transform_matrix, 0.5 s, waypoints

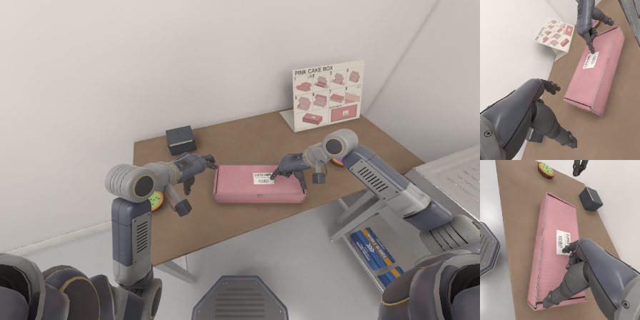R 456 -173 93, -5 -11 -99, 42 90 -12, 72, tips 15 -12 123, 15 105 124, 6 44 75, -10 40 67, -22 39 60. L 425 125 164, 26 0 -96, -74 64 -20, 96, tips 15 12 123, 24 -106 124, 7 -106 125, -10 -40 66, -21 -39 60. Base. Head 0 50. Camera 109 -1 634, 64 0 -77, 0 -100 0
right matrix: -0.906 0.420 -0.053 0.456 0.424 0.899 -0.110 -0.173 0.002 -0.122 -0.992 0.093; gripper: 0.072; thumb: 0.015 -0.012 0.123; index: 0.015 0.105 0.124; middle: 0.006 0.044 0.075; ring: -0.010 0.040 0.067; little: -0.022 0.039 0.060
left matrix: -0.618 -0.741 0.262 0.425 -0.768 0.640 -0.003 0.125 -0.166 -0.203 -0.965 0.164; gripper: 0.096; thumb: 0.015 0.012 0.123; index: 0.024 -0.106 0.124; middle: 0.007 -0.106 0.125; ring: -0.010 -0.040 0.066; little: -0.021 -0.039 0.060
base: 0.000 0.000 0.000
head: -0.001 0.874

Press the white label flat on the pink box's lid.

right matrix: -0.906 0.420 -0.053 0.463 0.424 0.899 -0.111 -0.173 0.001 -0.123 -0.992 0.093; index: 0.015 0.104 0.124; little: -0.021 0.039 0.060
left matrix: -0.618 -0.741 0.262 0.424 -0.768 0.640 -0.004 0.125 -0.165 -0.204 -0.965 0.164; thumb: 0.015 0.013 0.123; middle: 0.006 -0.106 0.125
base: 0.000 0.000 -0.001
head: 0.001 0.874
